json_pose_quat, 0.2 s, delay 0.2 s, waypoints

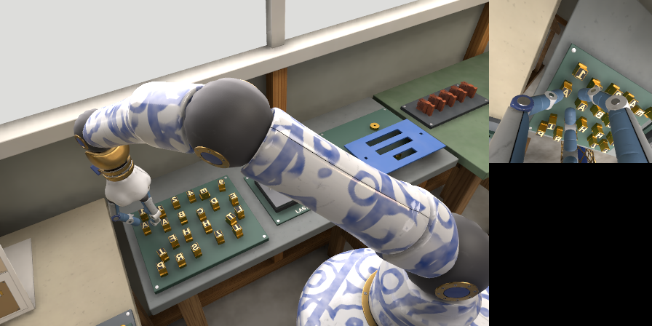R 595 138 50, -3 -5 -100, -41 -91 6, 26, tips 0 -20 147, 19 10 147, -19 10 147. Base. Camera 89 346 665, 49 -53 -69, -78 -63 -6
{"arm": {"position": [0.595, 0.138, 0.050], "rotation": [0.030, 0.977, -0.211, -0.011], "gripper": 0.026, "thumb": [0.000, -0.020, 0.147], "index": [0.019, 0.010, 0.147], "middle": [-0.019, 0.010, 0.147]}, "base": [0.000, 0.000, 0.000]}

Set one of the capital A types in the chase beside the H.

{"arm": {"position": [0.599, 0.145, 0.049], "rotation": [0.026, 0.977, -0.212, -0.008], "index": [0.019, 0.011, 0.147], "middle": [-0.019, 0.011, 0.147]}}
